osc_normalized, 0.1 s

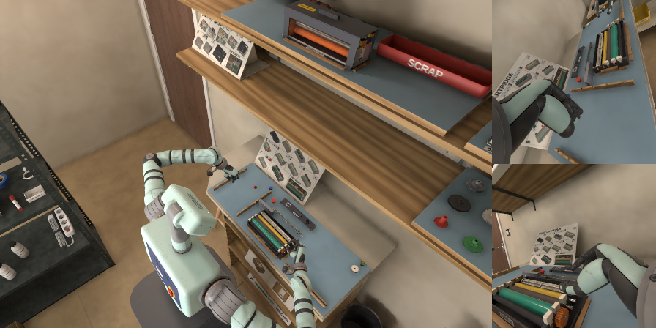R 465 -142 109, 13 90 -42, 93 4 36, 16, tips 13 19 105, 12 60 105, 5 36 62. L 469 293 153, 1 0 -100, -69 72 -1, 0, tips 18 -37 68, 15 -39 104, 5 -36 63. Base. Camera -93 -564 1418, 40 53 -74, 78 -63 -3

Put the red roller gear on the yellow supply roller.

[0.030, 0.071, 0.042, -0.103, -0.037, 0.024, 0.59, 0.000, 0.000, 0.000, 0.000, 0.000, 0.000, 0.000, 0.000, 0.000, -0.002, 0.010, -0.006, 0.000, -0.001, 0.008, 1.00, 0.000, 0.000, 0.000, 0.000, 0.000, 0.000, 0.000, 0.000, 0.000, 0.000, 0.000, 0.000]
